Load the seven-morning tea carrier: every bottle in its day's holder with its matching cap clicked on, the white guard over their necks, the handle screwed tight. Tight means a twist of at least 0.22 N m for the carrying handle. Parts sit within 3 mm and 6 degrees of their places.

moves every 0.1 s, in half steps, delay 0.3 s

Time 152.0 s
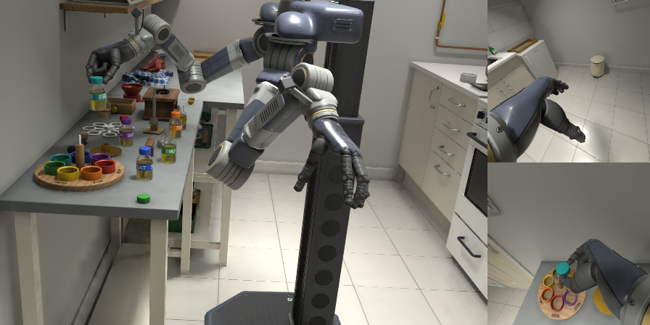C520 R408575604490567427401500513013t516527624i515565626m506545563r490543556l478542551e466585698 L546589468478591465432512572096t515512623i521394624m504394625r487393622l472396602e504605539

R449566473
R452560475
R466548483500502500500
R482532492
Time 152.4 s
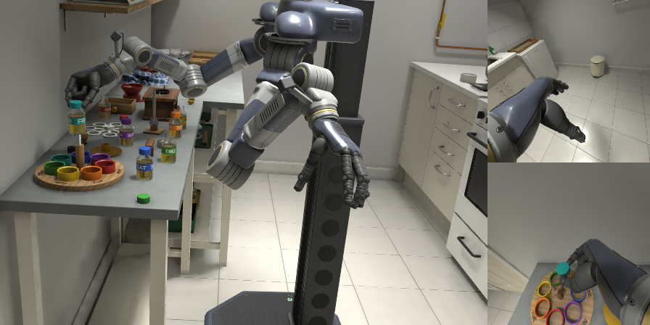C520 R396590597490567427401500514013t515527624i515565626m506545563r490543556l478542551e467588692 L546589468478591465432512572096t515512623i521394624m504394625r487393622l472396602e504605539

R494516499499502502500
hold
R502498504
hold
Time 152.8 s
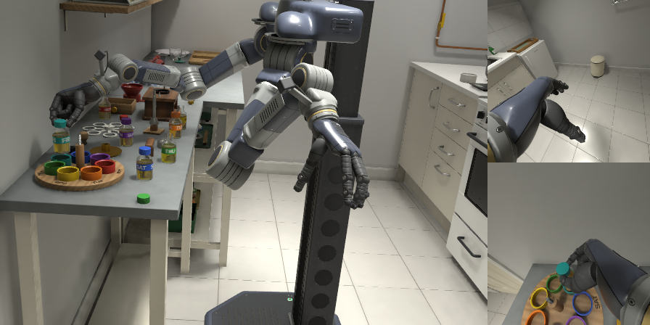C520 R388602592490568427401500514013t515527624i515565626m506545563r490543556l478542551e466588686 L546589468478591465432512572096t515512623i521394624m504394625r487393622l472396602e504605539

hold
R502508501
R502522501
R502530504e503508502
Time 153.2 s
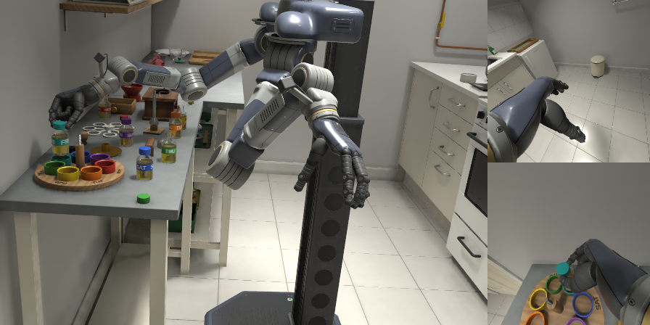C520 R387602592489567427401500515013t515527624i515565626m506545563r490543556l478542551e467589686 L546589468478591465432512572096t515512623i521394624m504394625r487393622l472396602e504605539

R502532504e505508503
R502522504
hold
hold
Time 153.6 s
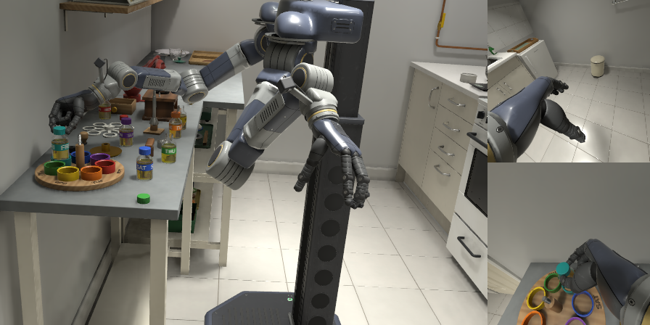C520 R387607592489567427401500515013t515527624i515565626m506545563r490543556l478542551e468590686 L546589468478591465432512572096t515512623i521394624m504394625r487393622l472396602e504605539

hold
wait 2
R501496503
hold
hold
